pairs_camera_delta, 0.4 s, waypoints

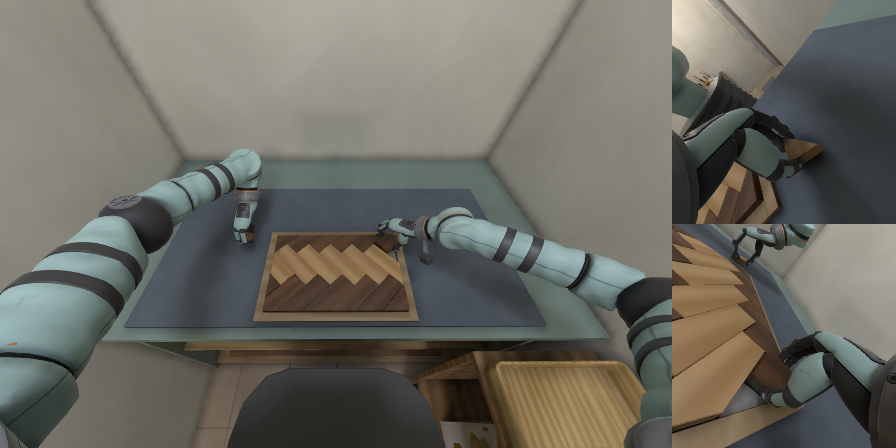R 150 49 647, -19 56 81, -69 -66 29, 39, tips 14 13 104, 20 64 105, 6 64 105. L -254 38 659, 0 63 77, 7 -77 63, 22, tips 13 -21 104, 22 -59 106, 5 -52 104. Base. Head 0 45. Camera 570, 0 -63 -77

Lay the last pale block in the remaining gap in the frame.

R: position x=+1 y=+0 z=+0 rotation rx=+0.0 ry=+0.0 rz=+0.0 grip=-15 thumb thumb_x=+2 thumb_y=+23 thumb_z=-5 index index_x=-1 index_y=-11 index_z=-2 middle middle_x=+0 middle_y=-11 middle_z=-3 | L: position x=+0 y=-14 z=-18 rotation rx=+0.0 ry=-0.1 rz=+0.0 grip=-15 thumb thumb_x=+1 thumb_y=-16 thumb_z=-5 index index_x=-4 index_y=+16 index_z=-5 middle middle_x=+0 middle_y=+2 middle_z=-1 | base forward=+0 left=+0 turn_left=+0.0
